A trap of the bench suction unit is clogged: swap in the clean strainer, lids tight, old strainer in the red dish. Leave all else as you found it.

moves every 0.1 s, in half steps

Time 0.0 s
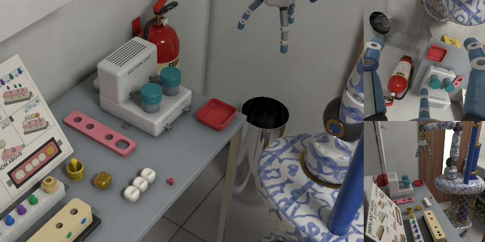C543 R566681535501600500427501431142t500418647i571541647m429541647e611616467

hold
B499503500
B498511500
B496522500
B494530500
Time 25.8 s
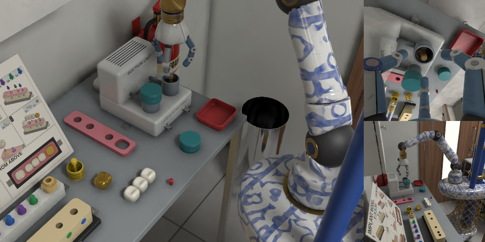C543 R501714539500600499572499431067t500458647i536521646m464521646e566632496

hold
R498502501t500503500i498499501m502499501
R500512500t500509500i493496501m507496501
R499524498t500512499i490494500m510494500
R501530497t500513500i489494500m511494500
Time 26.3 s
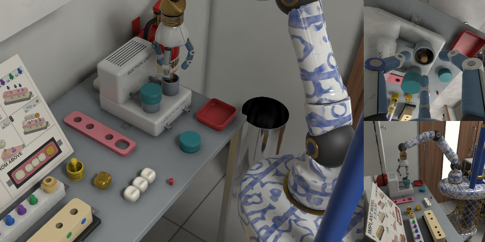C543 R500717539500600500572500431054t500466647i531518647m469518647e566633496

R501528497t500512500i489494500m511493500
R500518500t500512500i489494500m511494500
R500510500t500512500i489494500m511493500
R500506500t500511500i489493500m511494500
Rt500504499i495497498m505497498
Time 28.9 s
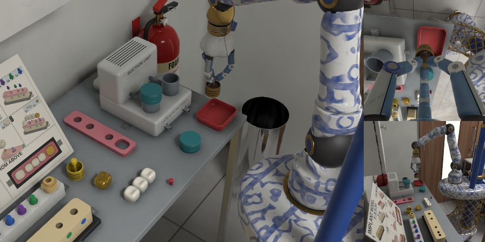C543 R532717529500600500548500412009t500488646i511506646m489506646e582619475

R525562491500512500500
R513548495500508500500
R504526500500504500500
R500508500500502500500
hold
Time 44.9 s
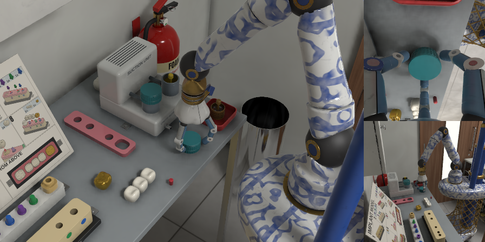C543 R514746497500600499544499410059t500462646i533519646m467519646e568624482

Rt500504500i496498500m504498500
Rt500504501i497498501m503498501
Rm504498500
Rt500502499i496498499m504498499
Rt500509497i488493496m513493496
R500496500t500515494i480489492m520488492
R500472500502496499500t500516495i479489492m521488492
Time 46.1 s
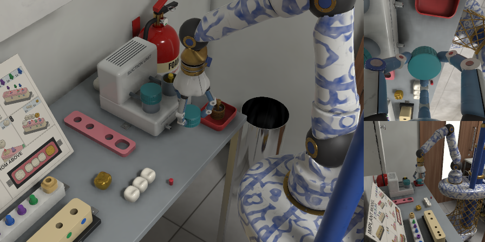C543 R512723503500600501554501416051t500466646i529517646m471517646e576619473

R479430562499486498500
R476440572499486498500
R474454582500488500500
R473466588500488500500
R470480591500486500500
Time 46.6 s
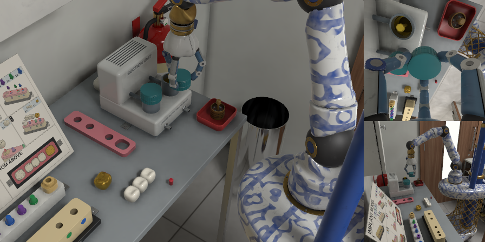C543 R506711521500600500563500422051t500466646i529517646m471517646e574623483

R471494589500486500500
R477514574501490502500
R482528560503492501500
R490536533503492501500
R497536511501494502500
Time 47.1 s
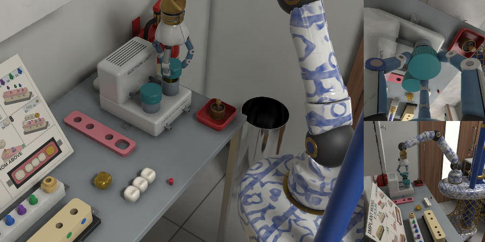C543 R501716539500600499571499430051t500466646i529517646m471517646e568632497

R498522501
R500508500
hold
hold
R499502498
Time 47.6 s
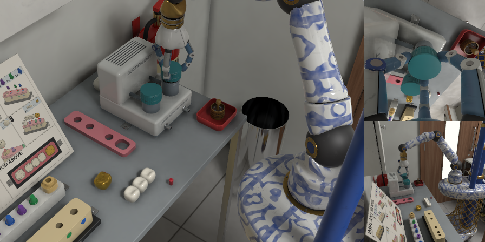C543 R501718539500600500571500430051t500466646i529517646m471517646e567633498

R497504499
R499508498t500515495i481489492m520489492
R500510500
R500510500
R500512500
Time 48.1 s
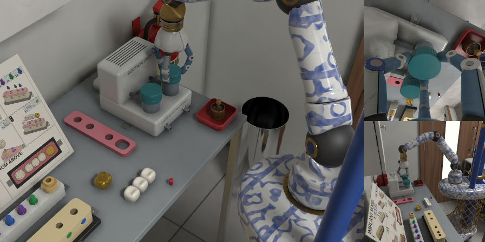C543 R500720539500600500571500430051t500466646i529517646m471517646e567634498

hold
hold
hold
R500500500500544500500i480488492m521489491
R500500500500588500500
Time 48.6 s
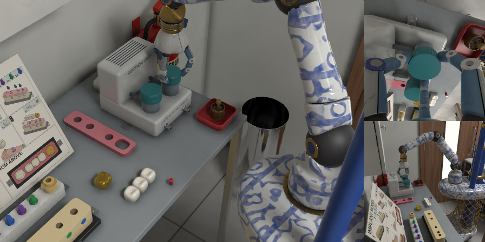C543 R500721539500600500554500416051t500466646i530516646m471517646e566633498

R500500500500604500500
R501500502500606500500
R501500502499606498500
R500500500499606498500
R500502500500606500500
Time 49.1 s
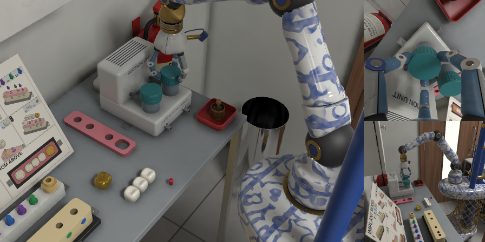C543 R500721539500600500459500409051t500466646i530516646m471517646e562632493

R500502500500606500500
R500502500500606500500
R500502500498606501500
R500502500498606501500
R500502500499606498500
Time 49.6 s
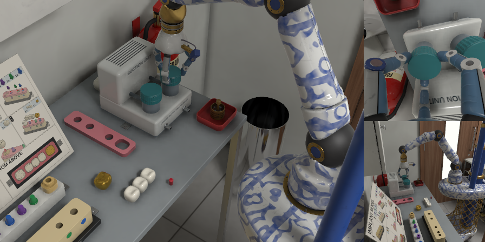C543 R500721539500600500401500487051t500466646i530516646m471517646e559631489

R500502500499606498500
R500502500500606500500
R500502500500606500500
R500502500498604501500
R498502501498604501500
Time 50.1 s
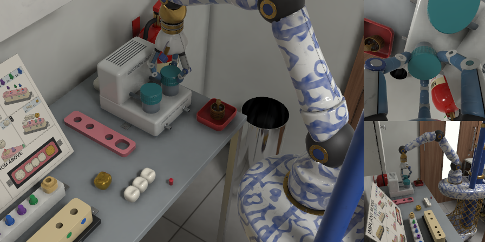C543 R501721539500600500436500577051t500466646i530516646m471517646e555631485

R498502501500606500500t500516494i478490491m519488492
R497502499500604500500
R497502499500606500500
R500502500500606500500
R500502500500604500500t500516495i480489492m521489492
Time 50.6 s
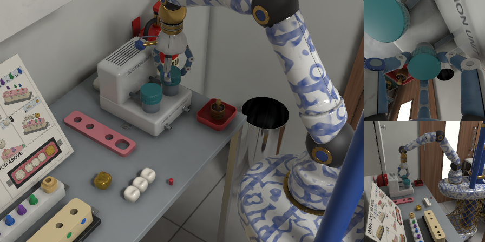C543 R500722539500600501530499595051t500466646i529517646m470516646e551631481

R500502500498606501500
R498504501498606501500
R498504501499606498500
R498504501499606498500
R498504501500606500500
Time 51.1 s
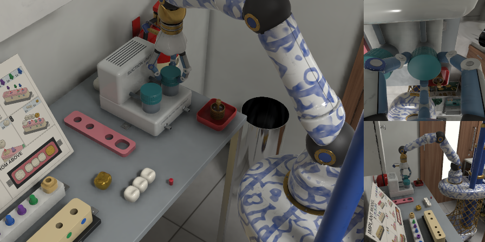C543 R500722539501600500597499526051t500466646i529517646m470517646e547632478

R500504500500606500500
R500504500498604501500i481487492
R498504501498606501500
R498504501499606498500
R498506501499598498500
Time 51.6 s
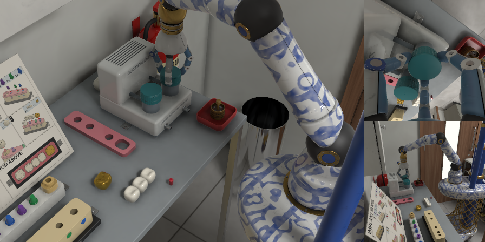C543 R500722539500600500574500433051t500467646i530517646m471517646e542634474

R498504501500560500500
R500504500500522500500e489506492
hold
hold
R500500500500500500500
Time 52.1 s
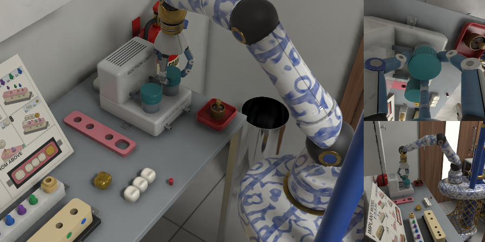C543 R500722539500600500560500420051t500467646i530516646m471517646e540635472

hold
Ri479489492
hold
Rt500513496i482490494m517489494
R500502500500498500500t500506499i492495498m508495498
R498504501500496500500t500499500i501500500m500501500
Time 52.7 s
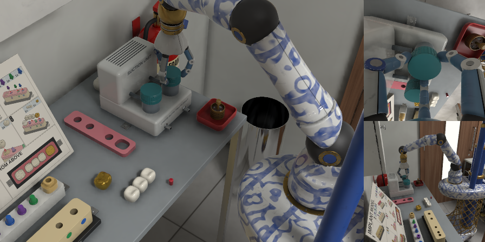C543 R501722539501600500561500421052t500466646i530517646m470517646e540635472

R498506501498496501500t500499500m499501500
R498506501498494501500t500498500i502500500m499501500
R500502500500464500500t500498500i501500500m498501500
R500500500503424501500t500497500i502501500m498501500
R500498500501402502500
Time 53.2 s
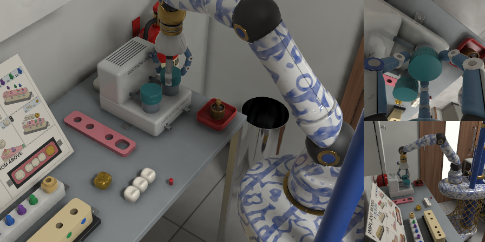C543 R500722539500600500587500451059t500463646i533519646m468519646e542634473

R500498500500396500500i502500500
R500500500501396502500t500499500i501500500m499501500
R502500499501394502500t500499500i501501500m498501500
R503498501501394502500t500498500
R501498502500396500500
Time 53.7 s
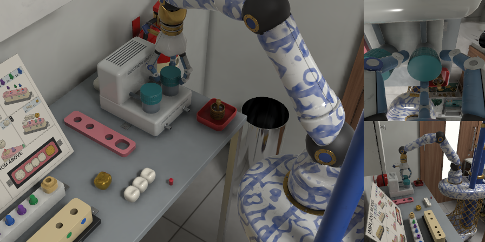C543 R500722539500600500589500546063t500461646i534519646m466520646e547632477

R500498500500394500500t500499501
R500498500501394502500
R500500500501396502500
R500500500501396502500
R500500500500396500500
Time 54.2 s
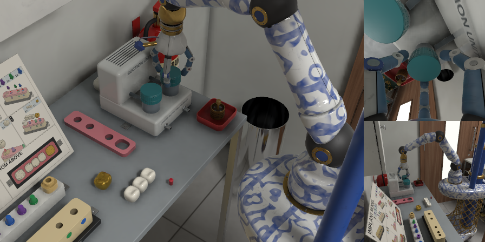C543 R500722539500600500509500600064t500460647i535520646m466520646e551631481

R503498501502394499500
R500498500501394502500
R500500500501394502500
R500500500500396500500
R500498500500396500500
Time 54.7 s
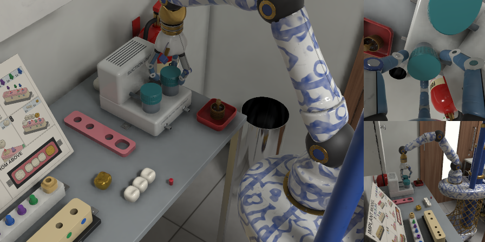C543 R500722539500600500421500561064t500460647i535520646m466520646e555631485

R500498500500394500500
R500500500500394500500
R500500500501396502500
R500500500501394502500
R502498499502394499500
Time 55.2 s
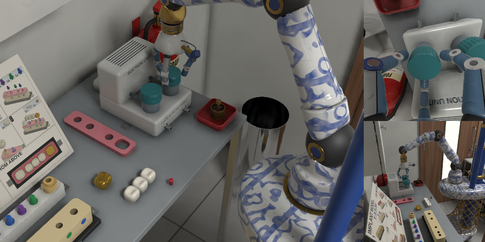C543 R500722539499600500403499475064t500460647i535520646m466520646e559631489

R500500500502396499500
R500500500500396500500
R501500502500394500500
R501500502500394500500
R500498500501394502500
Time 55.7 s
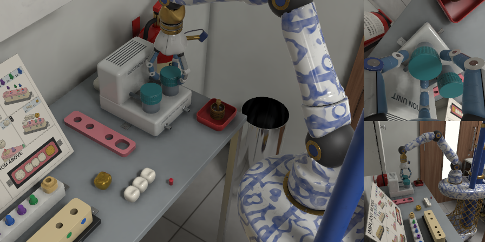C543 R500722539500600500478500402064t500460647i535520646m465520646e562632493

R502498499501396502500
R502500499500394500500
R500500500500396500500
R500500500501396502500
R502500499501430502500
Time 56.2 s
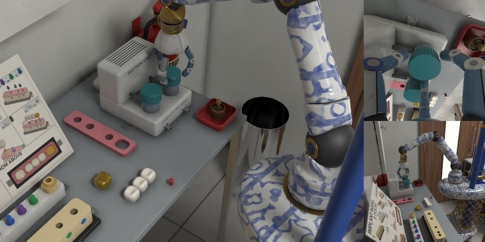C543 R500722539500600500568500426064t500460647i535520646m465520646e566634498

R500500500500472500500
hold
hold
Rt500502500i499500501m501500501
Rt500506500i494497501m506497501
Ri496498501m505497501
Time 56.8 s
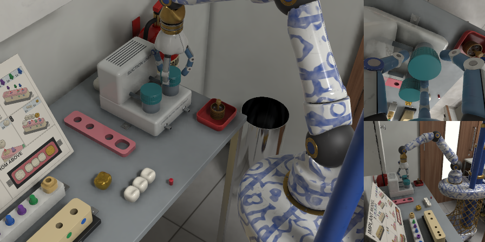C543 R500722539500600500572500430063t500461647i534520646m466520647e566634498

Rt500506500i495497500
Rt500502500
Rt500509497i489493496m512493496
Rt500518494i478487491m523486490
Rt500523491i472484486m529483485
R500498500500502500500t500521492i474485488m527484487
R500498500500538500500t500520492m526485488
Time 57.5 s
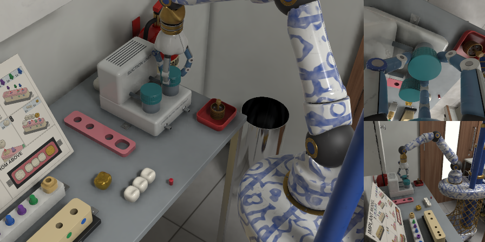C543 R500722539500600500571500430051t500467646i529517646m470517646e566634498

R500498500500582500500t500519493i476486489m525485489
R500498500500604500500i476487489m524485489
R500498500500608500500
R500498500500610500500
R499498498499612498500
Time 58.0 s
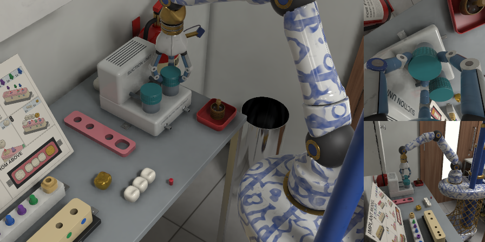C543 R500722539500600500487500401051t500468646i529517646m471518646e563632494

R499498498497610499500
R498498501498610501500
R498498501500612500500
R498498501500610500500
R498498501500610500500
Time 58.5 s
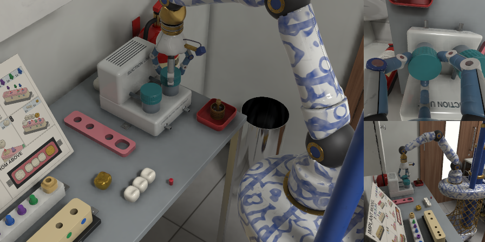C543 R501722539500600500412500452051t500467646i530516646m471518646e559631489

R498498501500610500500
R498498501498610501500
R498498501498610501500
R498498501500610500500
R498500501500610500500i474488489
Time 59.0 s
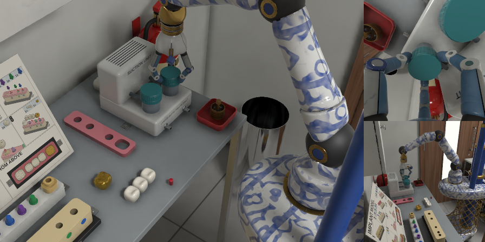C543 R500722539500600500420500560051t500467646i529516646m471517646e555631485

R498500501500610500500
R499498503500610500500
R499500503498610501500
R499500503498610501500
R501500502500610500500
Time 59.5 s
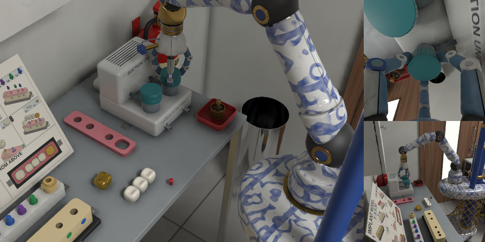C543 R500722539500600500512500599051t500467646i529516646m470517646e551631482

R500500500500610500500
R500500500500610500500
R500500500499610498500
R500500500499612498500
R500500500500610500500
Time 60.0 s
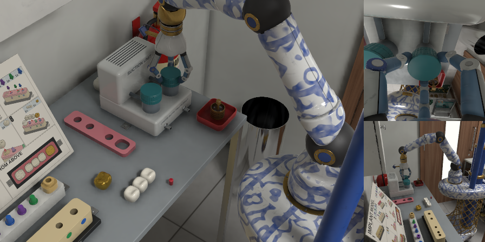C543 R500723539501600500592500539051t500467646i529517646m470517646e547632478

R500500500500608500500
R500500500498610501500
R500500500498600501500
R500500500499586498500
R500500500499568498500
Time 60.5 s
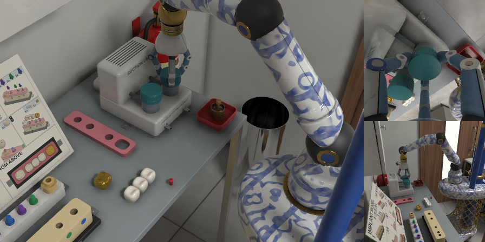C543 R500723539500600500585500448051t500467646i530516646m471518646e542634474

R500500500500554500500
R500500500500544500500i474490489m522483489
R500500500500536500500e483508489
R501500502498528501500i470494489m517479490
R500500500500494500500i468497489m515476490e505498504
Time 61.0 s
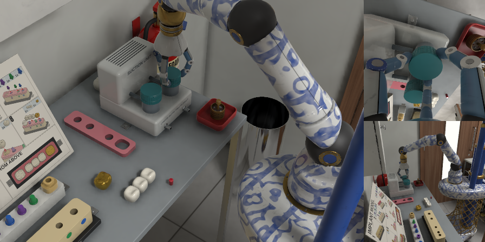C543 R500723539500600500561500421051t500467646i534511646m477523646e539635471

Ri466499489m513474490
R501500502500498500500
R500500500
hold
Rt500514495i475494492m515483493
Rt500505499i491499499m505494499
R500500500500502500500t500499500i500501500m499500500
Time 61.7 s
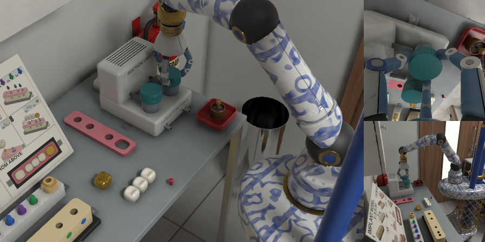C543 R500723539500600501567500426052t500467646i533513646m474522646e541635472

R500500500500504500500t500499500i501501500m499500500
R500496500t500498500i501501500m498500500
R500468500t500498500i501502500m498500500
R505438497500496500500t500494500i504504500m494502500
R524428482500484500500t500489500i508509500m487503500
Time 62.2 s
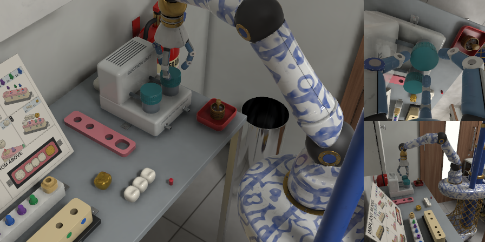C543 R501716539500600501567500425059t500463646i535516647m471523646e543633471

R544434467498474501500t500484500i512511500m484505500
R560446456498468501500i509509500
R569454451499466498500i505505500m493502500
R567464452499468498500m497500500
R560470456499470498500
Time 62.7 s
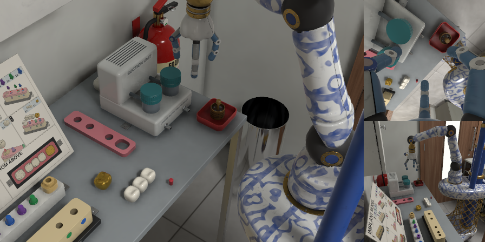C543 R518701526499600500586501449089t500447646i546526647m455527647e563621463

R553476464499476498500m499500500
R539482472499482498500
R521490484499490498500
hold
hold
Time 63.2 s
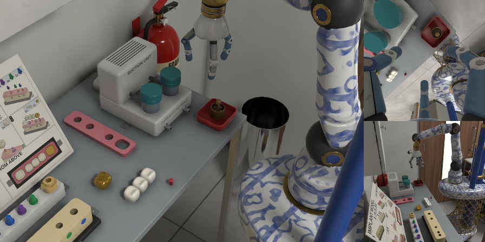C543 R524698521500600500591500459089t500447646i546526647m455526647e575617459

hold
hold
hold
hold
hold
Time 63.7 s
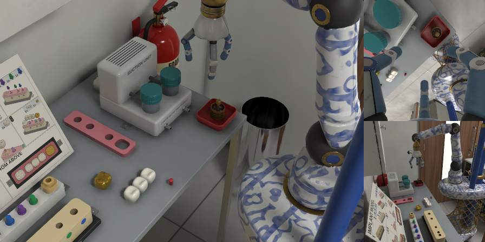C543 R524698521500600500591500459089t500447646i546526647m455526647e575617459

hold
hold
hold
hold
hold
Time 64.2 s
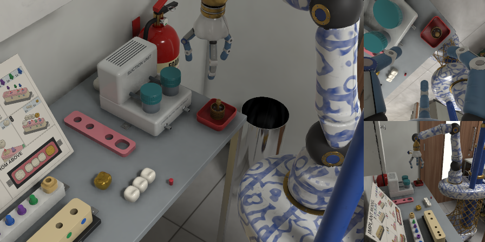C543 R524698521500600500591500459089t500447646i546526647m455526647e575617459

done
